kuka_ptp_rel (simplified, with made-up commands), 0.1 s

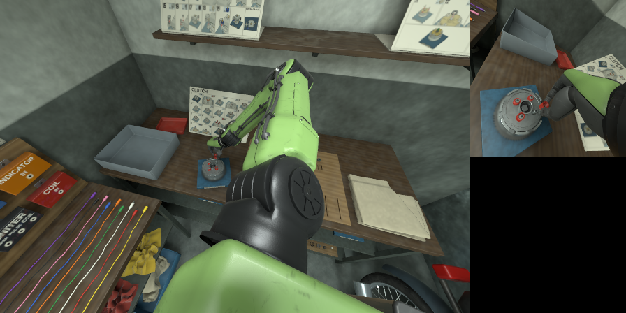R joints -55 95 102 -21 108, 378 -493 145, 0 0 -100, 96 -27 0, 4, tips 15 33 124, 16 61 125, 6 44 66, -10 41 60. Torso joints 887. Base. Head -66 52. Camera 80 -69 785, 25 -56 -79, -91 -41 0

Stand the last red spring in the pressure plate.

PTP_REL {A1 0.04, A2 0.02, A3 0.05, A4 -0.09, A5 0.01}
GRIP(0.0)
SET_torso({t1 -9.0})
